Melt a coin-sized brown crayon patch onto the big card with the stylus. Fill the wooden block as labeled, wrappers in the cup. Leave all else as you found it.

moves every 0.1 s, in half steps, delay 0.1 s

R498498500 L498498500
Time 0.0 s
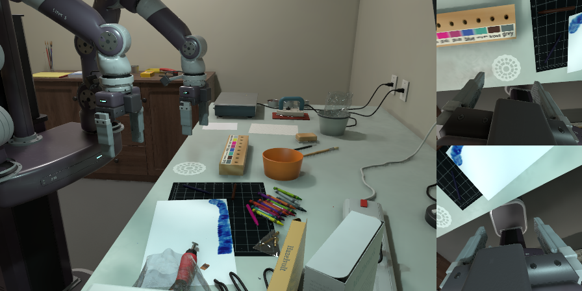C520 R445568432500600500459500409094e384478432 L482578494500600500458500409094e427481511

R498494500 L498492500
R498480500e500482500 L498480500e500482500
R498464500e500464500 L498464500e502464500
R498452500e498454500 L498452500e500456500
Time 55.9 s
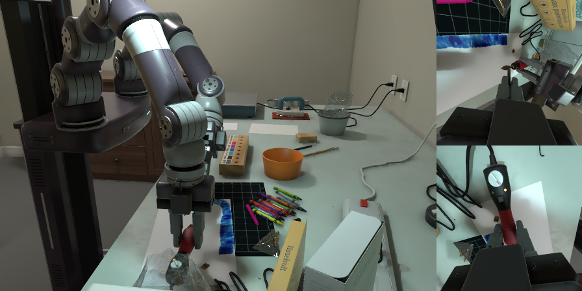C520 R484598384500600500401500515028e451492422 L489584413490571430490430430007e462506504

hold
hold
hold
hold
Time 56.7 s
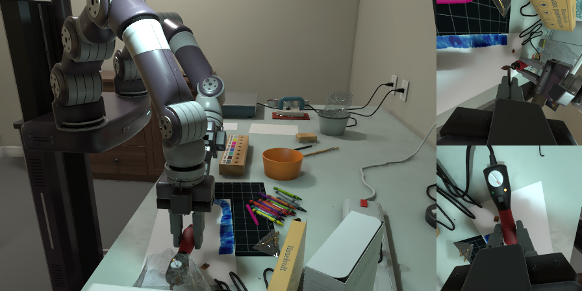C520 R484598384500600500401500515028e451492422 L489584413490571430490430430007e462506504

hold
hold
hold
hold
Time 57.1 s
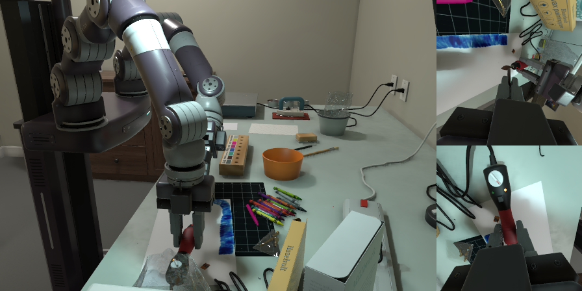C520 R484598384500600500401500515028e451492422 L489584413490571430490430430007e462506504

hold
hold
hold
hold
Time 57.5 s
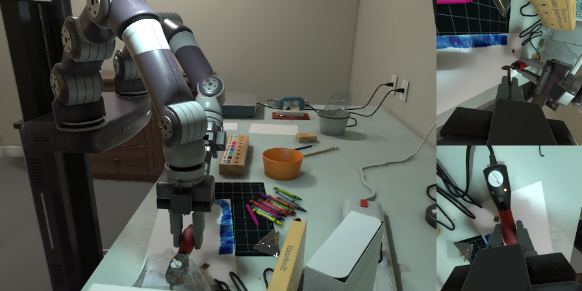C520 R484598384500600500401500515028e451492422 L489584413490571430490430430007e462506504

hold
hold
hold
hold
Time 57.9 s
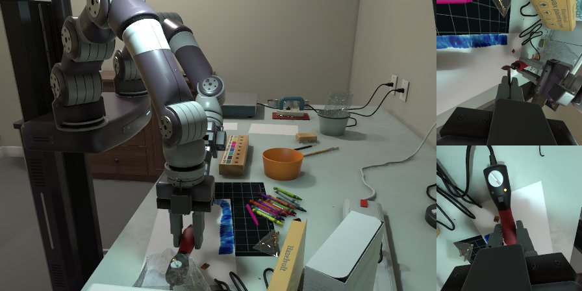C520 R484598384500600500401500515028e451492422 L489584413490571430490430430007e462506504

hold
hold
hold
hold
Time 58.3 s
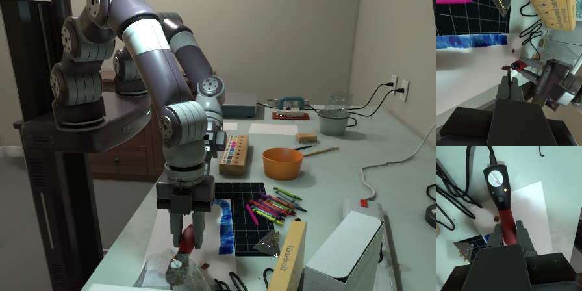C520 R484598384500600500401500515028e451492422 L489584413490571430490430430007e462506504

hold
hold
hold
hold
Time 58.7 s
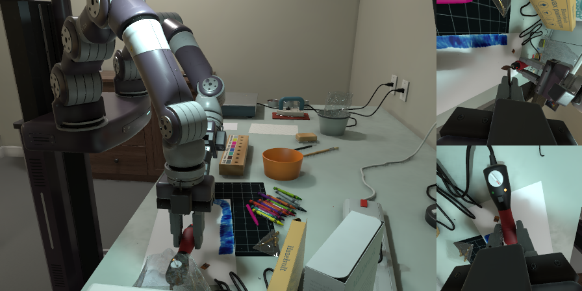C520 R484598384500600500401500515028e451492422 L489584413490571430490430430007e462506504

hold
hold
hold
hold
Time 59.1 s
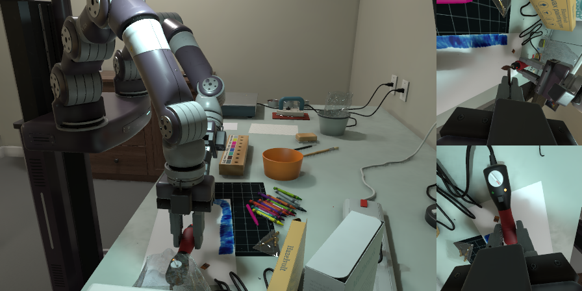C520 R484598384500600500401500515028e451492422 L489584413490571430490430430007e462506504

hold
hold
hold
hold
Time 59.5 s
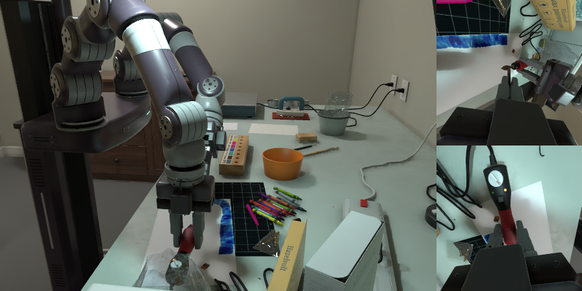C520 R484598384500600500401500515028e451492422 L489584413490571430490430430007e462506504

hold
hold
hold
hold
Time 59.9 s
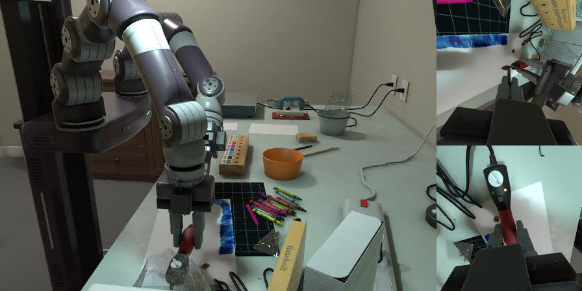C520 R484598384500600500401500515028e451492422 L489584413490571430490430430007e462506504

hold
hold
hold
hold
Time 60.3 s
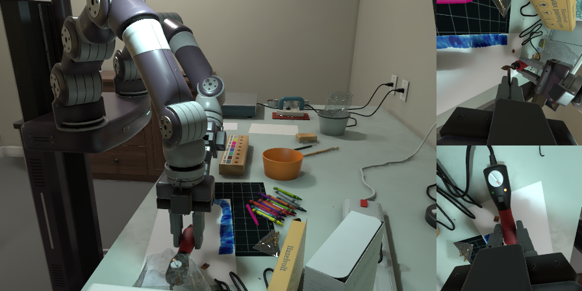C520 R484598384500600500401500515028e451492422 L489584413490571430490430430007e462506504

hold
hold
hold
hold
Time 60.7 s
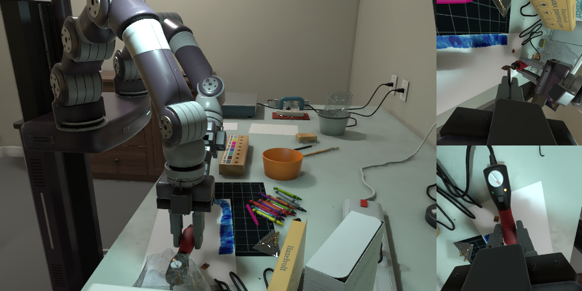C520 R484598384500600500401500515028e451492422 L489584413490571430490430430007e462506504

hold
hold
hold
hold
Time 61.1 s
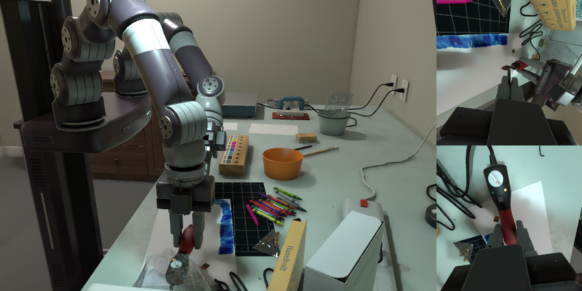C520 R484598384500600500401500515028e451492422 L489584413490571430490430430007e462506504

hold
hold
hold
hold
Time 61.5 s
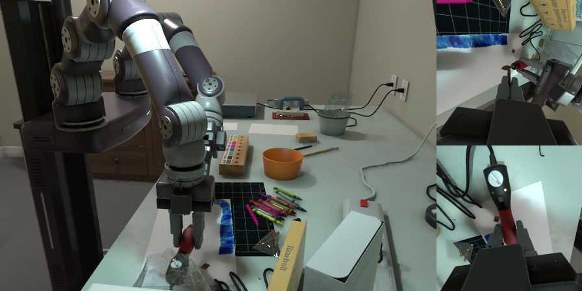C520 R484598384500600500401500515028e451492422 L489584413490571430490430430007e462506504

hold
hold
hold
hold
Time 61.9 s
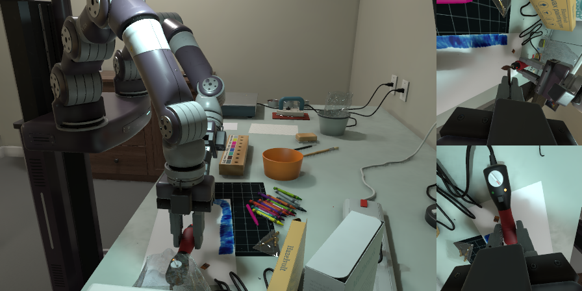C520 R484598384500600500401500515028e451492422 L489584413490571430490430430007e462506504

hold
hold
hold
hold
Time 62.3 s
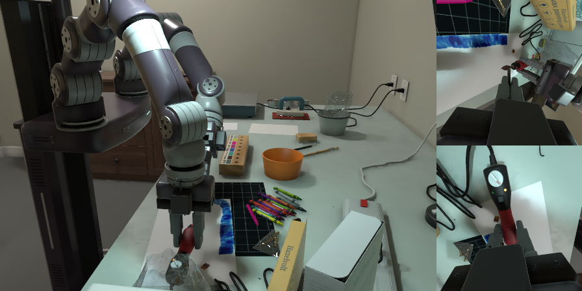C520 R484598384500600500401500515028e451492422 L489584413490571430490430430007e462506504

hold
hold
hold
hold
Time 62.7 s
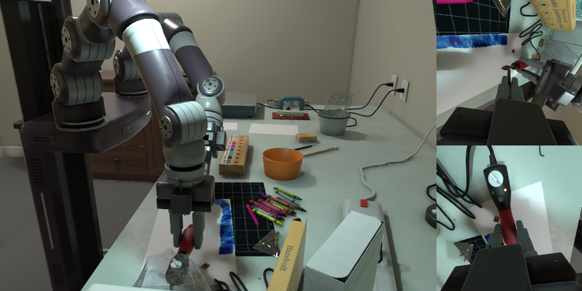C520 R484598384500600500401500515028e451492422 L489584413490571430490430430007e462506504

hold
hold
hold
hold
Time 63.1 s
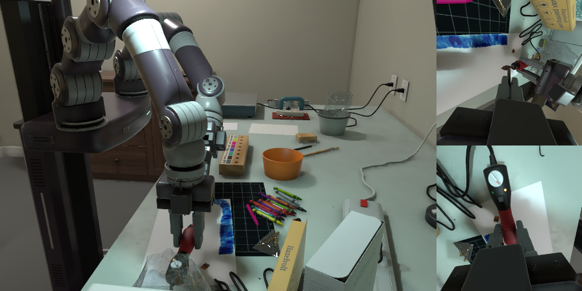C520 R484598384500600500401500515028e451492422 L489584413490571430490430430007e462506504

hold
hold
hold
hold
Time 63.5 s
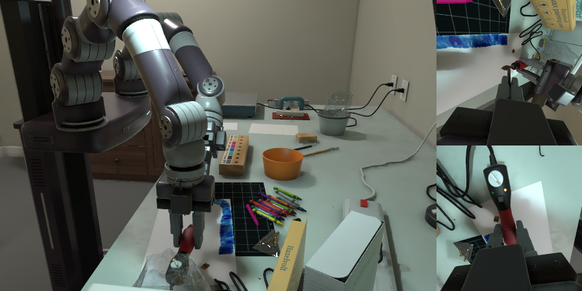C520 R484598384500600500401500515028e451492422 L489584413490571430490430430007e462506504

hold
hold
hold
hold
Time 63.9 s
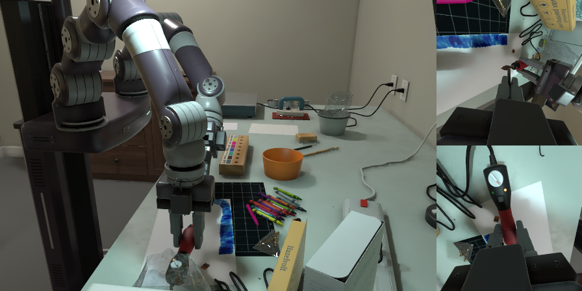C520 R484598384500600500401500515028e451492422 L489584413490571430490430430007e462506504

hold
hold
hold
hold
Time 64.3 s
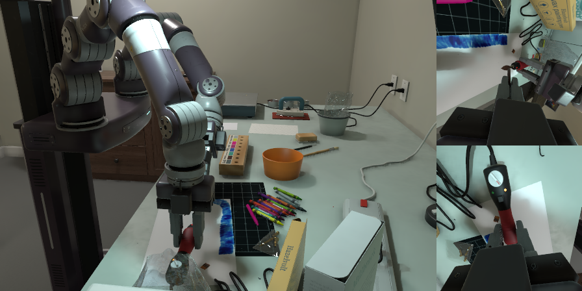C520 R484598384500600500401500515028e451492422 L489584413490571430490430430007e462506504

hold
hold
hold
hold
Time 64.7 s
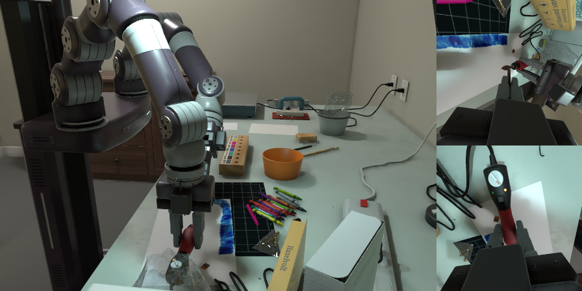C520 R484598384500600500401500515028e451492422 L489584413490571430490430430007e462506504

hold
hold
hold
hold
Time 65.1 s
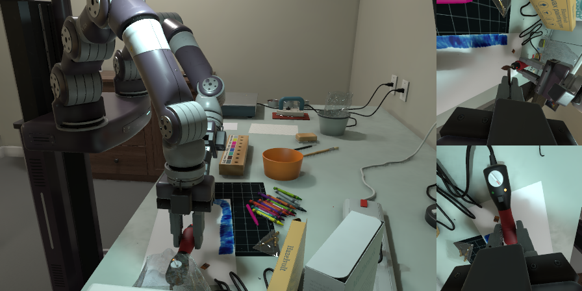C520 R484598384500600500401500515028e451492422 L489584413490571430490430430007e462506504

hold
hold
hold
hold
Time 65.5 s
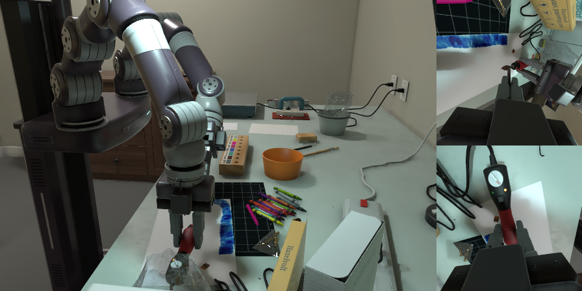C520 R484598384500600500401500515028e451492422 L489584413490571430490430430007e462506504

hold
hold
hold
hold
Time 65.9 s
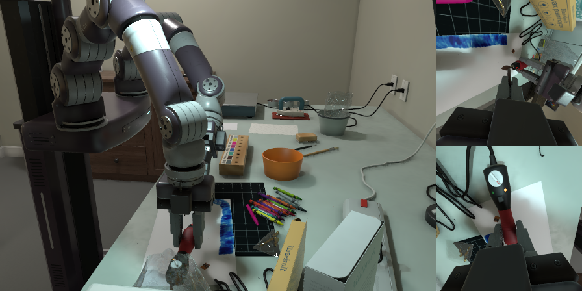C520 R484598384500600500401500515028e451492422 L489584413490571430490430430007e462506504

hold
hold
hold
hold
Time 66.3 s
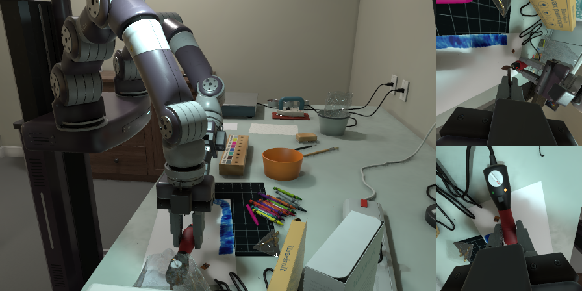C520 R484598384500600500401500515028e451492422 L489584413490571430490430430007e462506504

hold
hold
hold
hold
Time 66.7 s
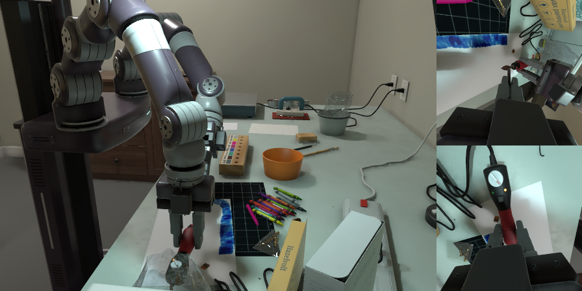C520 R484598384500600500401500515028e451492422 L489584413490571430490430430007e462506504

hold
hold
hold
hold
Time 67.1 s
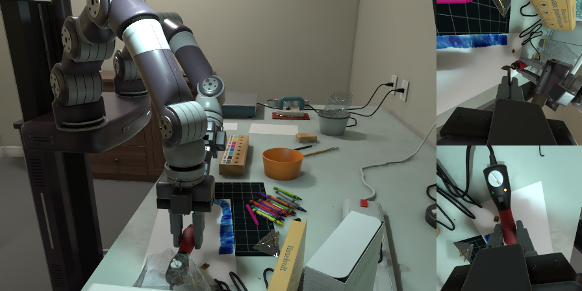C520 R484598384500600500401500515028e451492422 L489584413490571430490430430007e462506504

hold
hold
hold
hold
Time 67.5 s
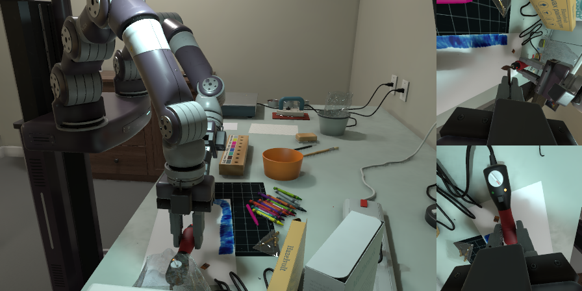C520 R484598384500600500401500515028e451492422 L489584413490571430490430430007e462506504

hold
L501480520
L503462540
L510458557504500499500
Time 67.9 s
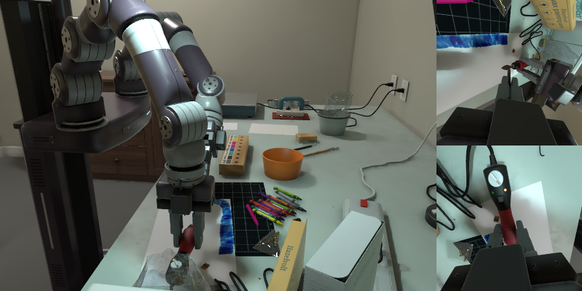C520 R484598384500600500401500515028e451492422 L489582415490571430490429430007e461501507

R499496502496500501500 L515468570512500499500
R500500508484500504500 L521486588520500497500
R504502516470500505500 L529498604528500495500
R507502519466498504500 L533504611534500496500
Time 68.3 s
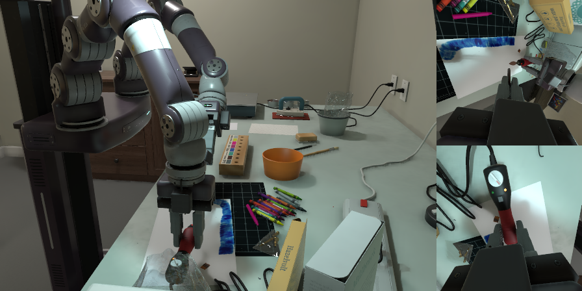C520 R484598385498600493401499515028e453490425 L493577431491578437490437423007e462491515

R508502517472498503500 L534504615536500496500
R505510511482500502500 L534506615536500496500
R502516508490500500500 L534504615536500496500
R501518504 L536504617535500494500
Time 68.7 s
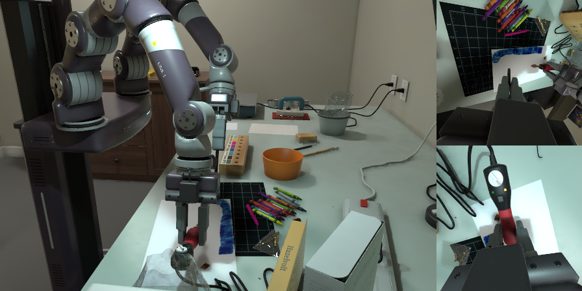C520 R486600387496597476401500515028e456489430 L499578452493589455488454412007e463486521

R499516502 L536502617535500494500
R497508503 L534502615536500496500
L534500617538500495500
R499490502 L534502615537500493500
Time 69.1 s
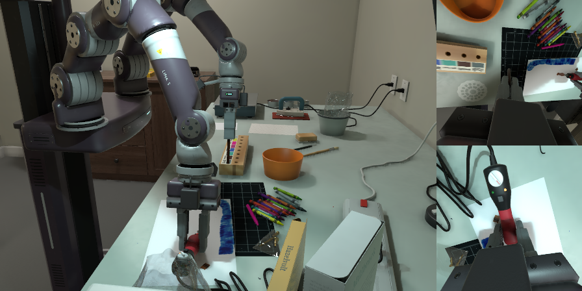C520 R486604388497597475401501515028e457491429 L508579479497598481486481403007e465482528

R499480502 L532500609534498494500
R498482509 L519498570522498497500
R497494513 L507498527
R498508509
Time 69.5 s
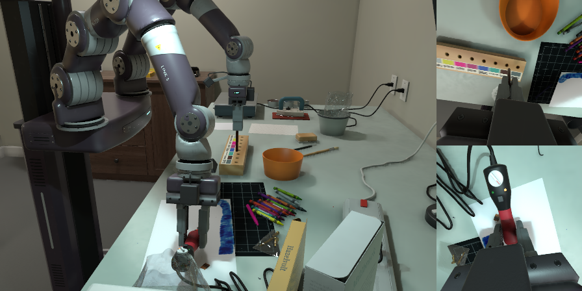C520 R486601388497597474401501515028e456490430 L513579496499600498487498401007e467481531

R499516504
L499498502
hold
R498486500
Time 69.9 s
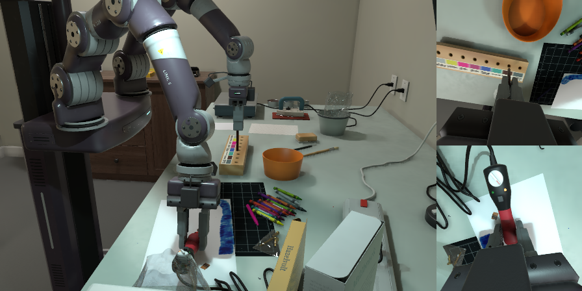C520 R486604389497597475401500515028e457491430 L514579497500600500487500401007e467481531

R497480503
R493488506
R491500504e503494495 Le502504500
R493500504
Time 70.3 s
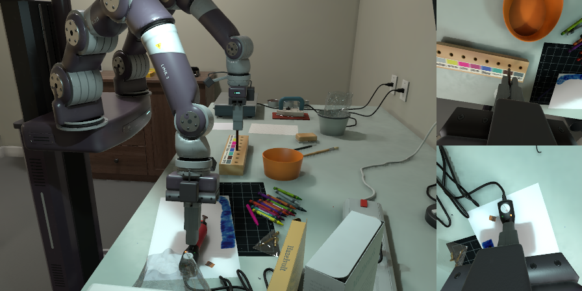C520 R485601390497597474401500515000e456489431 L513579497500600500487500401007e467482531

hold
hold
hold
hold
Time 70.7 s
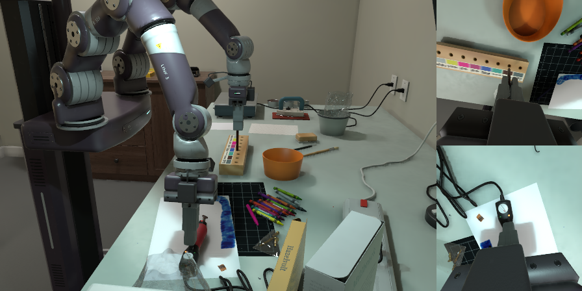C520 R485602390497597474401501515000e456488430 L513579497500600500487500401007e467482531

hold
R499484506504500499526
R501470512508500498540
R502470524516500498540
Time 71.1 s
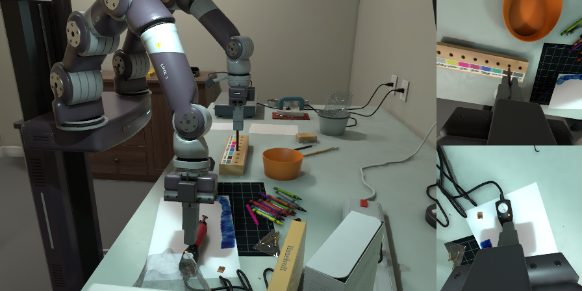C520 R485600391497597476401501515000e455486431 L514579497500600500487500401007e467482531

R504476536526498498540
R506478542530498497540
R506480542530498495540
R503486528520500497540
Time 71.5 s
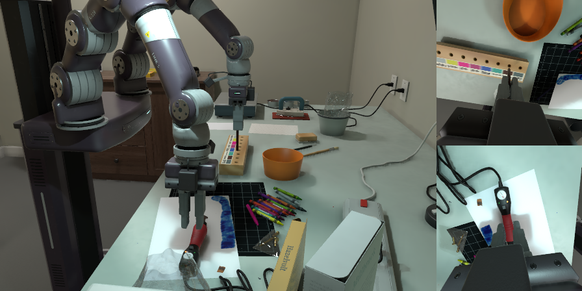C520 R486595397499600491401500514033e453484431 L513579497500600500487500401007e467482531

R500492510508500498533
hold
hold
hold
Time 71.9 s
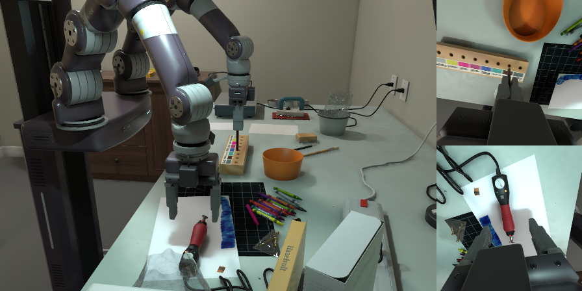C520 R486594400500600500401500513075e452483431 L513579497500600500487500401007e467482531

hold
R504520509500502500473
R508540515500504500471
R507544511
R501538506
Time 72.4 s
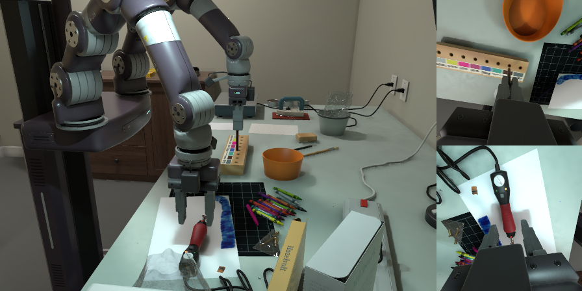C520 R488599402500600500401500515046e456488430 L513579497500600500487500401007e467482531

R499536504
R499532502
R499520502
R499506502500500500497
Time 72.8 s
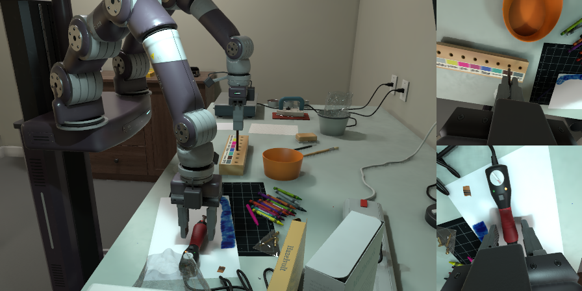C520 R488607402500600500401500515046e458492428 L513579497500600500487500401007e467481531

hold
hold
R498496500500500500460
R498496500500500500460
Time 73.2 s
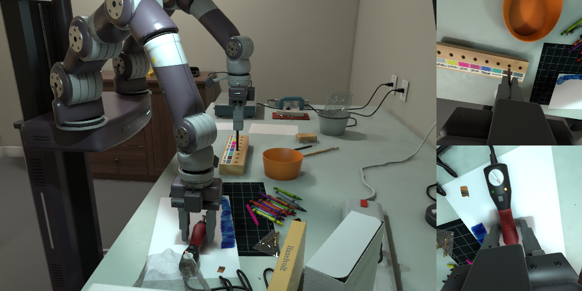C520 R488608402500600500401500515043e458492428 L513579497500600500487500401007e467481531

R499498502500500500490
R499498502498500500490
R499498502498500499490
hold
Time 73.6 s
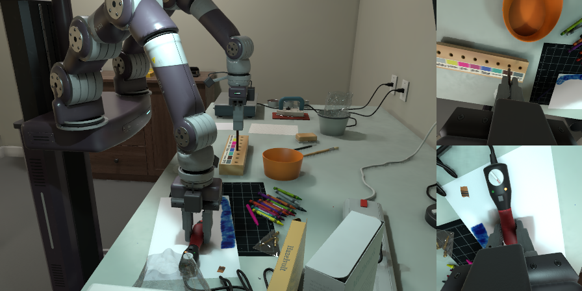C520 R488608402500600500401500515028e458492428 L513579497500600500487500401007e467482531

hold
hold
hold
hold
R498480500
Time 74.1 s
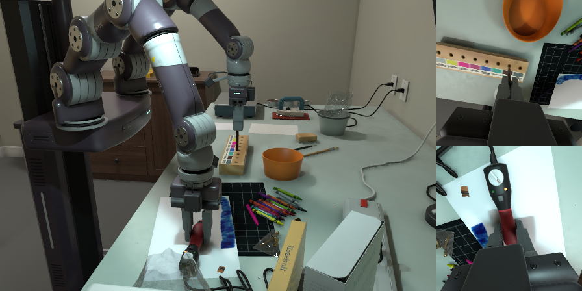C520 R488608402500600500401500515028e458492428 L513579497500600500487500401007e467482531

R497466497
R496464484492500502500
R493472469484500504500
R491476455480500503500
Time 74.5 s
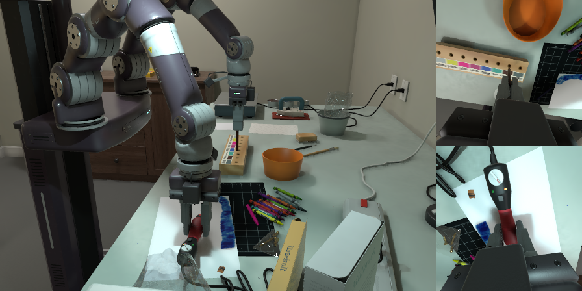C520 R487602399500600496401500515028e456489429 L513579497500600500487500401007e467482531

R489478447476500504500
R486480444472500505500
R487480447474498504500
R493486469484498502500
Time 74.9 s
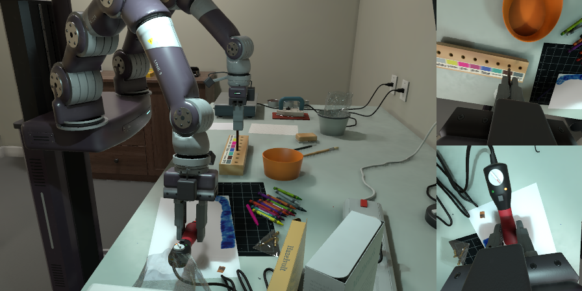C520 R484598387497597477401500515028e454487429 L513579497500600500487500401007e467482531

R497492488
hold
R500496502498500500500
hold
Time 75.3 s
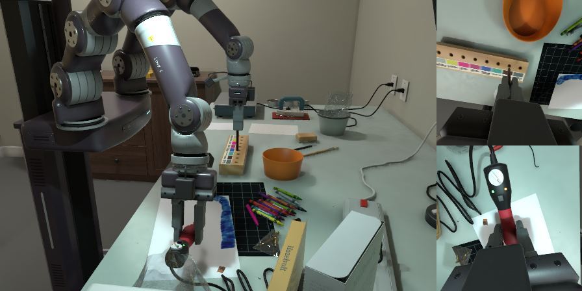C520 R484597385496597475401500514028e454487429 L513579497500600500487500401007e467482531

R499498502
R497498505
R496502519
R498508535
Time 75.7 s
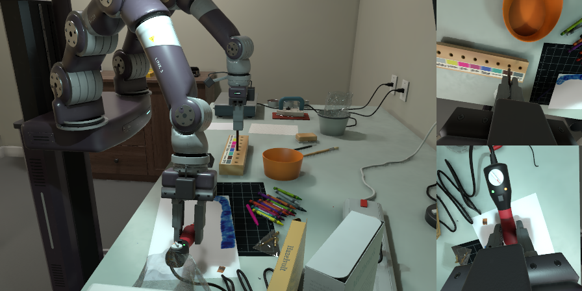C520 R484598386496597474401500514028e455487430 L513579497500600500487500401007e467482531

R499510537
R498510533
R497514521
R498516509
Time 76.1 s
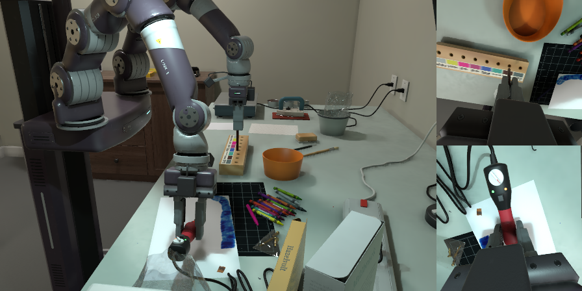C520 R484600393496597474401500514028e456487432 L513579497500600500487500401007e467482531

R499516502
R499514502
R499506502
hold
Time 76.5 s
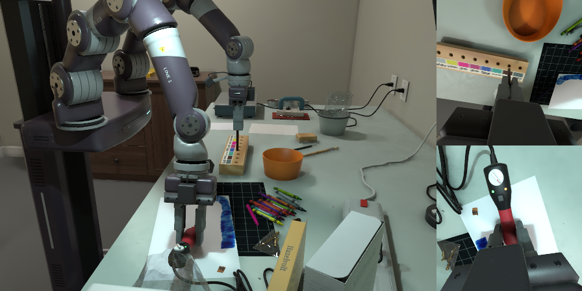C520 R484604393496597474401500514028e457489431 L514579497500600500487500401007e467482531

R499488502
R500480502
R505482503
R509492504
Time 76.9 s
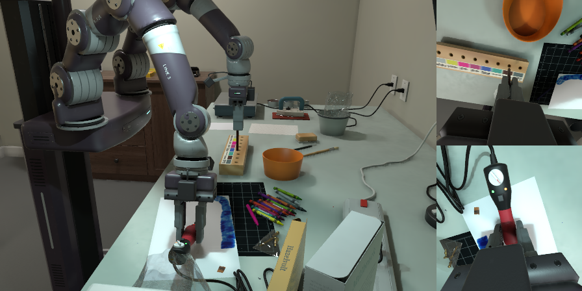C520 R484602393496597474401500514028e457488432 L513579497500600500487500401007e467482531

R511498504
R509500502
R505506503
R500512502
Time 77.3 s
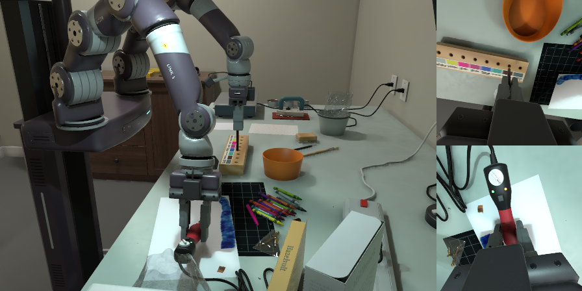C520 R487602393496597474401500514028e458489433 L514579497500600500487500401007e467482531

R499510502
R499500502
R499488502
R499480502
